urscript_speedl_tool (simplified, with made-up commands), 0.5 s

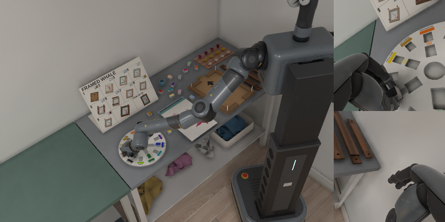R 626 1313 1423, -1 100 1, 28 -1 96, 96, tips 17 -13 122, 29 106 123, 6 107 125, -18 107 121. L -325 1415 1047, 1 100 0, 86 -1 -52, 15, tips 17 -31 123, 25 -62 125, 6 -63 125, -14 -42 56. Base. Camera 2252, -7 72 69, 100 10 0

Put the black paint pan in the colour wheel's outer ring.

right: speedl(in_tool([0.000, 0.000, 0.000, 0.00, 0.00, 0.00]), a=5)
right: rq_move(0)
right: set_thumb([0.000, 0.000, 0.000])
right: set_index([0.000, 0.000, 0.000])
right: set_middle([0.000, 0.000, 0.000])
right: set_ring([0.000, 0.000, 0.000])
left: speedl(in_tool([-0.001, -0.001, 0.012, 0.00, 0.00, 0.00]), a=5)
left: rq_move(254)
left: set_thumb([0.000, 0.000, 0.000])
left: set_index([0.000, 0.000, 0.000])
left: set_middle([0.000, 0.000, 0.000])
left: set_ring([0.000, 0.000, 0.000])
set_base([0.000, 0.000, 0.000])
